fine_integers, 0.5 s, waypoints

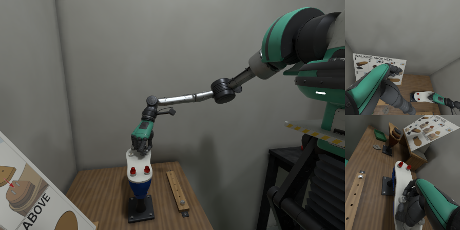R 469 -386 166, -1 -1 -100, 50 87 -1, 11, tips 18 28 106, 18 65 107, 7 44 74, -10 40 66, -21 39 59. L 498 30 646, -4 -73 -68, -93 -23 29, 96, tips 15 12 123, 21 -106 124, 4 -106 125, -13 -107 122, -28 -104 102. Base. Camera 514 262 494, -23 -94 -24, -97 23 2
46924,-38587,16636,-8065,-30320,116,1109,1765,2844,10596,1775,6546,10750,656,4360,7413,-979,4021,6583,-2129,3863,5911,49778,3004,64583,19626,-13571,5500,9600,1504,1197,12309,2112,-10564,12424,394,-10617,12530,-1257,-10692,12153,-2814,-10439,10221,0,0,0

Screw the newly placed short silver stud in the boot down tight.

47093,-38383,16807,-3832,-31139,58,478,1776,3297,10429,1878,5750,10579,658,4359,7214,-979,4002,6404,-2115,3953,5757,49807,3021,64573,19614,-13571,5492,9600,1503,1196,12309,2112,-10563,12425,394,-10616,12531,-1257,-10692,12153,-2814,-10439,10221,5,2,2
